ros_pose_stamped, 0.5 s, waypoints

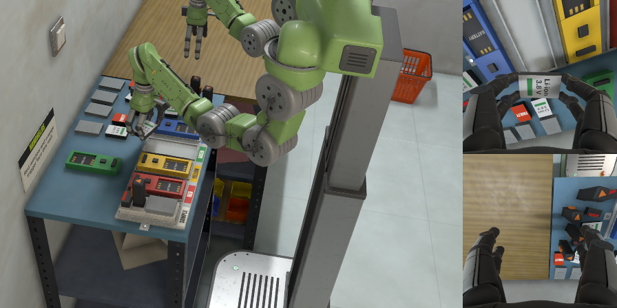R 401 -466 166, 0 0 -100, 0 100 0, 126, tips 18 -74 147, 18 74 147, -18 74 147, -18 -74 147. L 485 -91 74, 1 -1 -100, 38 93 0, 63, tips 18 39 146, 18 -40 146, -18 -40 146, -18 39 146. Base. Camera 127 1242 1226, 5 -74 -67, -99 -14 9
right_pose: {position: {x: 0.4010, y: -0.4665, z: 0.1657}, orientation: {x: 0.000, y: -1.000, z: -0.001, w: 0.001}}
right_gripper: {position: 0.1261}
right_thumb: {thumb_x: 0.0184, thumb_y: -0.0738, thumb_z: 0.1467}
right_index: {index_x: 0.0184, index_y: 0.0737, index_z: 0.1467}
right_middle: {middle_x: -0.0184, middle_y: 0.0737, middle_z: 0.1467}
right_ring: {ring_x: -0.0184, ring_y: -0.0737, ring_z: 0.1467}
left_pose: {position: {x: 0.4853, y: -0.0912, z: 0.0743}, orientation: {x: 0.192, y: 0.981, z: -0.002, w: 0.004}}
left_gripper: {position: 0.0628}
left_thumb: {thumb_x: 0.0184, thumb_y: 0.0392, thumb_z: 0.1461}
left_index: {index_x: 0.0184, index_y: -0.0396, index_z: 0.1463}
left_middle: {middle_x: -0.0184, middle_y: -0.0397, middle_z: 0.1463}
left_ring: {ring_x: -0.0184, ring_y: 0.0392, ring_z: 0.1463}
base: {forward: 0.0000, left: 0.0000, turn_left: 0.000}

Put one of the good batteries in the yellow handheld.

right_pose: {position: {x: 0.4013, y: -0.4666, z: 0.1660}, orientation: {x: 0.000, y: -1.000, z: 0.000, w: 0.000}}
left_pose: {position: {x: 0.3885, y: -0.0095, z: 0.0767}, orientation: {x: 0.633, y: 0.774, z: 0.001, w: 0.002}}
left_gripper: {position: 0.0478}
left_thumb: {thumb_x: 0.0184, thumb_y: 0.0212, thumb_z: 0.1424}
left_index: {index_x: 0.0184, index_y: -0.0126, index_z: 0.1405}
left_middle: {middle_x: -0.0184, middle_y: -0.0126, middle_z: 0.1405}
left_ring: {ring_x: -0.0184, ring_y: 0.0131, ring_z: 0.1406}
